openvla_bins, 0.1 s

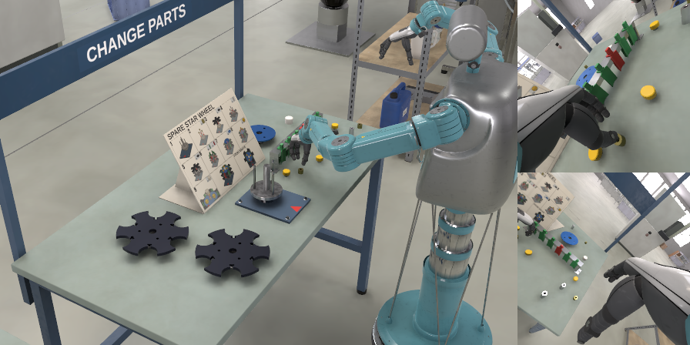R 521 -430 2540, -1 84 54, -86 -29 43, 96, tips 15 -12 123, 21 106 124, 4 106 125. L 154 -50 2492, -1 84 54, 50 47 -73, 30, tips 15 -25 124, 21 -69 125, 4 -70 125. Base. Camera 1348, 1 -84 -54

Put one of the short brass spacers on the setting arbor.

128 128 128 128 128 128 255 128 128 128 128 128 128 128 128 128 128 128 128 128 128 128 80 128 128 128 128 128 128 128 128 128 128 128 128
